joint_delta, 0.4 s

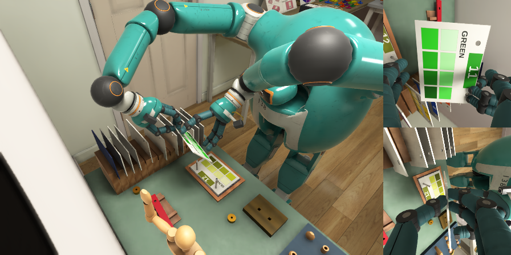R joints 111 44 -104 64 -36 102 46, 449 -140 991, -65 12 -75, -74 13 66, 0, tips 0 -7 145, 12 7 146, -12 7 146. L joints 127 17 -105 124 -132 84 136, 406 -82 959, 77 -13 -62, 61 -10 79, 120, tips 0 69 145, 12 -68 146, -12 -68 146. Torso joints 463. Base. Camera 728 307 1472, -45 -58 -68, -78 62 -1

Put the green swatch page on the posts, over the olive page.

R500501500501499499499500t500524485i500481490m500482490 L500494496495493506502500t500500500i500500500m500500500
